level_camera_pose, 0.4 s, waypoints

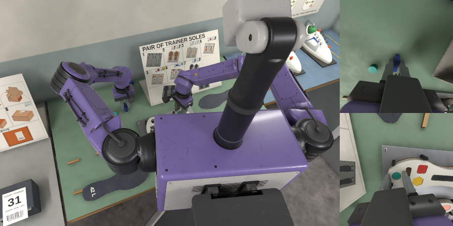R 100 921 720, 0 100 0, 63 0 -78, 33. L -172 947 765, 0 100 1, 93 0 36, 19. Base. Camera 968, 4 79 61, 100 -5 0
R525730430500600500563500422033 L457737441500600501593500536019 B500500500

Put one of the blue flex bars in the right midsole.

R525728430500600500563500422038 L457734441500600501593500536000
